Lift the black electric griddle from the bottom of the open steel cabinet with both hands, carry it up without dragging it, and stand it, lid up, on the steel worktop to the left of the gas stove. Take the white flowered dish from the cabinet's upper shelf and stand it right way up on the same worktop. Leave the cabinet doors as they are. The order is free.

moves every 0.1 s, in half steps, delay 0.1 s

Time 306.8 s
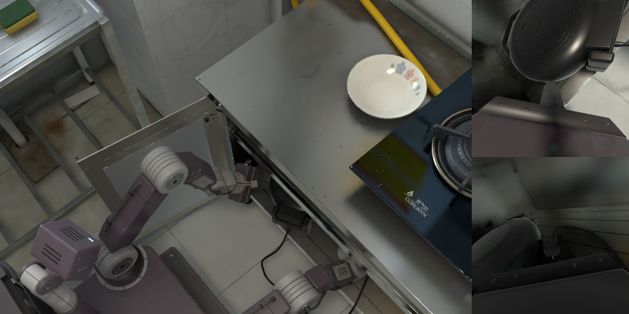C561 R560921433515536592597513479034e510854343 L494921449554578532471552420000e434811409

R493510505 L501522504
R500508502 L495526505
R502506500 L493532505498500502500
L493538505
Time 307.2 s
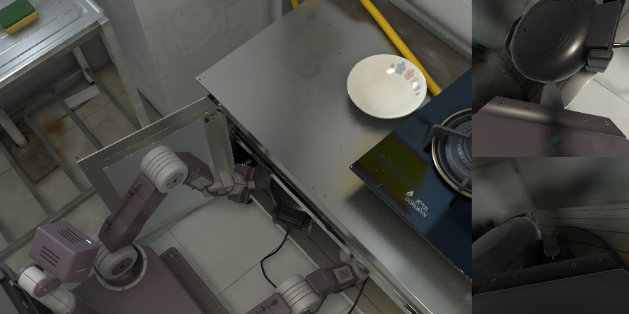C561 R560923433511535593597515483034e511860342 L494921449558575531472554421000e434812411

L499532504
R500500500 L504526503499500506500
R500500500
hold
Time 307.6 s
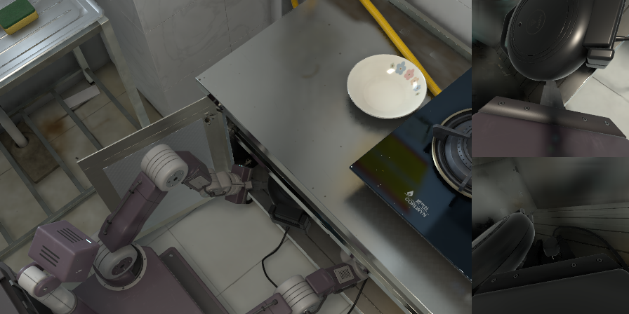C561 R560923433511535593597515483034e511860342 L493924449558576530472553420000e435814412

R498494502
L498494500
hold
R496496501 L504498499
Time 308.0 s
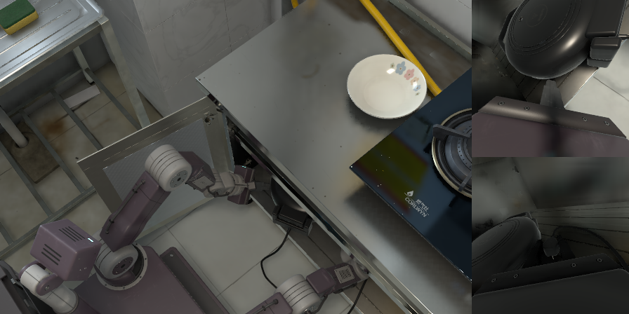C561 R560923433512535593597514482034e511859342 L494926450557577530472553420000e436815412

R492496503 L508498499
R489496505 L512498498
R485496506 L515496496
R481498508 L519496496
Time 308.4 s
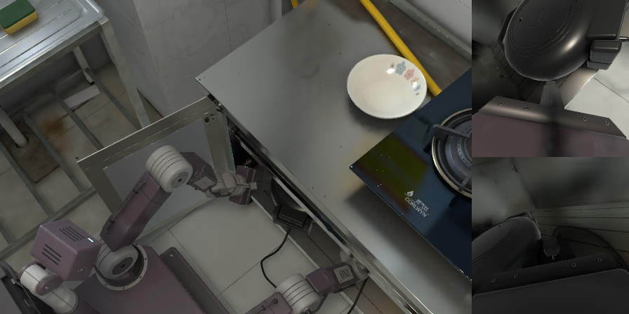C561 R560923433513535593597514481034e511858342 L495926449556577530472552420000e436815411

R479498509 L523496495
hold
hold
R477488509 L523488495
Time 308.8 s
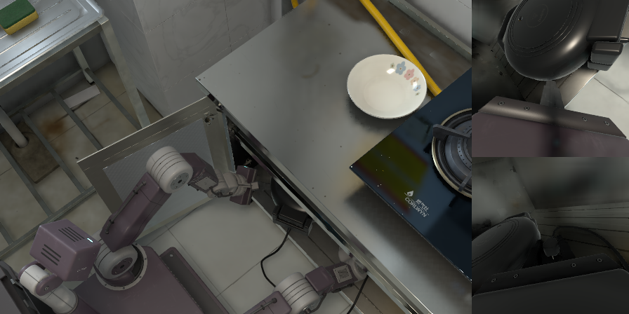C561 R560923433515536592597513480034e510857342 L495926449554578531472552419000e436815411

R477480509 L523480493
R477472507 L523470493
R477466507 L523462495
R477472507 L523466495
